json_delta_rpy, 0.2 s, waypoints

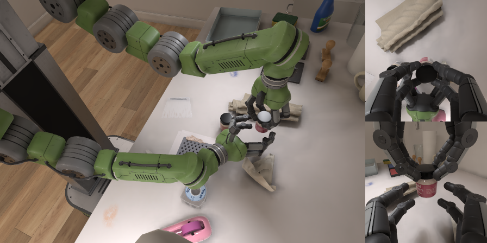R 674 141 78, 49 84 -22, 87 -50 0, 68, tips 19 -41 147, 18 43 147, -18 31 146, -18 -31 146. L 682 154 129, -1 0 -100, 89 -46 -1, 20, tips 19 18 145, 18 -18 145, -18 -16 145, -18 17 145. Camera 703 -299 736, -32 49 -81, 91 39 -12

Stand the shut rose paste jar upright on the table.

{"right": {"position": {"x": -14.9, "y": -25.5, "z": -1.3}, "grip": 0.62, "thumb": {"thumb_x": 0.0, "thumb_y": -5.8, "thumb_z": -0.1}, "index": {"index_x": 0.0, "index_y": 4.5, "index_z": -0.6}, "middle": {"middle_x": 0.0, "middle_y": 12.9, "middle_z": 0.2}, "ring": {"ring_x": 0.0, "ring_y": -12.9, "ring_z": 0.3}}, "left": {"position": {"x": 0.0, "y": 0.1, "z": 0.6}, "grip": 0.05, "thumb": {"thumb_x": -2.4, "thumb_y": -26.9, "thumb_z": -14.3}, "index": {"index_x": 6.0, "index_y": 40.0, "index_z": -25.0}, "middle": {"middle_x": 6.0, "middle_y": 35.1, "middle_z": -20.0}, "ring": {"ring_x": 6.0, "ring_y": -37.1, "ring_z": -21.0}}}
